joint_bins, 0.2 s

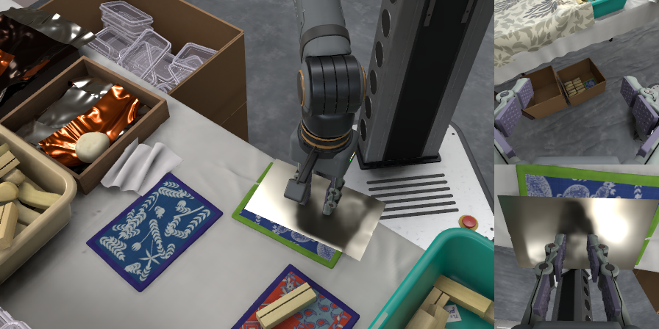R joints -10 21 86 21 -77 33, 360 -340 767, 0 0 -100, -56 -83 0, 27. L joints 2 37 62 107 -74 68, 479 321 909, 40 -80 -44, -91 -39 -12, 106. Torso joints 850. Camera 801 -468 1443, -61 4 -79, 10 99 -3

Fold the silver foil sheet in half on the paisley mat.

129 127 124 127 131 127 65 128 128 128 128 128 128 255 128
